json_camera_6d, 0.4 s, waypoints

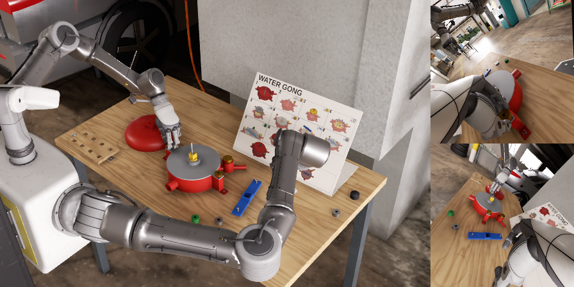R 201 124 1603, 3 78 62, -43 -55 71, 24, tips 15 23 122, 17 78 124, 7 47 80, -11 44 72. L -167 -1 1929, 5 78 62, -56 -49 66, 18, tips 16 -32 134, 25 -66 136, 7 -67 135, -11 -47 60. Base. Camera 1273, -3 -78 -62
{"right": {"position": [0.201, 0.124, 1.603], "rotation": [-0.902, 0.290, -0.320, -0.430, -0.552, 0.714], "gripper": 0.024, "thumb": [0.015, 0.023, 0.122], "index": [0.017, 0.078, 0.124], "middle": [0.007, 0.047, 0.080], "ring": [-0.011, 0.044, 0.072]}, "left": {"position": [-0.167, -0.001, 1.929], "rotation": [-0.825, 0.380, -0.417, -0.563, -0.495, 0.662], "gripper": 0.018, "thumb": [0.016, -0.032, 0.134], "index": [0.025, -0.066, 0.136], "middle": [0.007, -0.067, 0.135], "ring": [-0.011, -0.047, 0.060]}, "base": [0.000, 0.000, 0.000]}

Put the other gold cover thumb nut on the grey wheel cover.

{"right": {"position": [0.201, 0.125, 1.603], "rotation": [-0.902, 0.289, -0.320, -0.430, -0.552, 0.714], "gripper": 0.024, "thumb": [0.014, 0.022, 0.122], "index": [0.017, 0.078, 0.124], "middle": [0.007, 0.047, 0.080], "ring": [-0.011, 0.044, 0.072]}, "left": {"position": [-0.165, -0.002, 1.930], "rotation": [-0.974, -0.112, 0.195, 0.222, -0.614, 0.757], "gripper": 0.003, "thumb": [0.018, -0.053, 0.127], "index": [0.024, -0.054, 0.131], "middle": [0.006, -0.058, 0.131], "ring": [-0.011, -0.046, 0.061]}, "base": [0.000, 0.000, 0.000]}
